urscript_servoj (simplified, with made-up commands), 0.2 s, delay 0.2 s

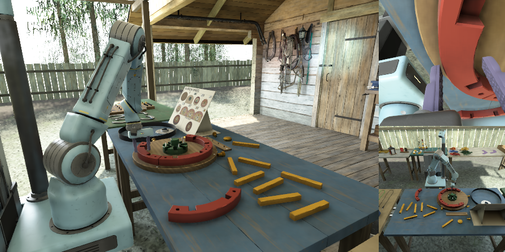R joints -26 31 36 124 -48 54 -17, 299 290 61, -1 -21 -98, 100 -2 0, 47. Torso joints 509. Base. Camera 96 -670 413, 42 87 -25, 90 -44 -3
servoj([-0.4564, 0.5496, 0.6198, 2.1673, -0.8369, 0.9352, -0.2906])
rq_move(88)
set_torso([0.509])
set_base([0.000, 0.000, 0.0000])

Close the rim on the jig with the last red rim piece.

servoj([-0.3201, 0.4149, 0.6175, 2.1913, -0.6488, 0.9837, -0.2326])
rq_move(67)
